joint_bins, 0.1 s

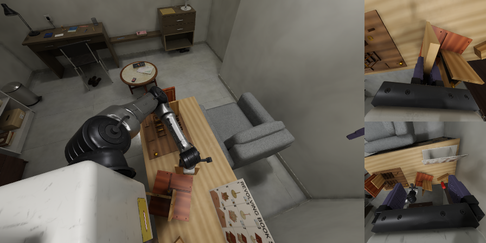R joints 109 2 -96 51 -72 98 -131, 627 4 740, 0 0 -100, 0 -100 0, 94. L joints 37 53 -87 130 40 -81 59, 265 204 294, 0 0 -100, -37 -93 0, 12. Torso joints 679. Base. Head 71 58. Camera 182 65 1014, 17 50 -85, 95 -33 0

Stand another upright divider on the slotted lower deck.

128 128 128 128 128 128 128 255 124 116 123 127 120 122 132 0 127 128 128 128 128 128
